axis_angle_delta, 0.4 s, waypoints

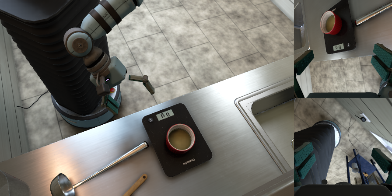R 253 -289 217, 0 0 -100, 0 -100 0, 120. L 300 581 138, -2 64 -77, 52 -65 -55, 120. Camera 562 728 704, -45 -18 -87, -45 89 4

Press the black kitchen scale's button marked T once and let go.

done
